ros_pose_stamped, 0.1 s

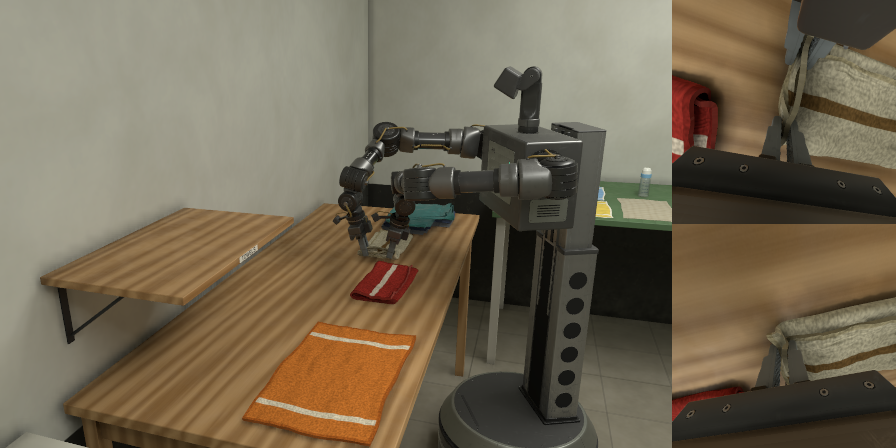R 535 -198 22, -26 0 -96, -39 -92 10, 11. L 452 -163 22, 19 -19 -96, -39 -92 11, 9. Base. Camera 824 1756 765, -9 -95 -31, -100 10 -2
right_pose: {position: {x: 0.5346, y: -0.1980, z: 0.0217}, orientation: {x: 0.970, y: -0.203, z: -0.130, w: 0.027}}
right_gripper: {position: 0.0115}
left_pose: {position: {x: 0.4518, y: -0.1630, z: 0.0217}, orientation: {x: 0.972, y: -0.190, z: 0.111, w: 0.078}}
left_gripper: {position: 0.0090}
base: {forward: 0.0000, left: 0.0000, turn_left: 0.000}

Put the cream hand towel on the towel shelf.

right_pose: {position: {x: 0.5347, y: -0.2012, z: 0.0175}, orientation: {x: 0.970, y: -0.204, z: -0.131, w: 0.029}}
right_gripper: {position: 0.0056}
left_pose: {position: {x: 0.4504, y: -0.1646, z: 0.0185}, orientation: {x: 0.972, y: -0.191, z: 0.109, w: 0.078}}
left_gripper: {position: 0.0046}
